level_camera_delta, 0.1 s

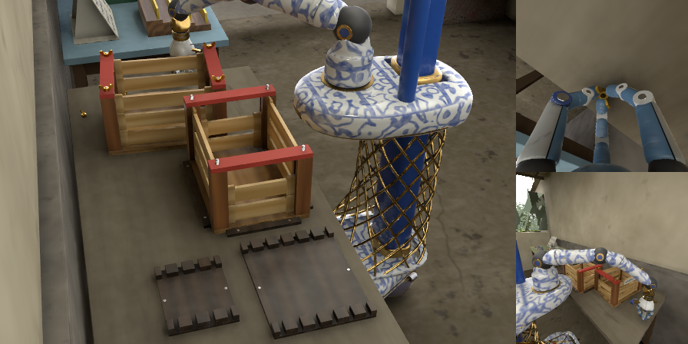R -262 1160 2143, 0 100 0, -85 0 -53, 11, tips 0 -12 146, 13 8 146, -11 6 146. Base. Camera 1953, 0 59 80, 100 0 0

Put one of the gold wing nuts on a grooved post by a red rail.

R500496498500500500489t500507496i490493495m509495495 B500500500
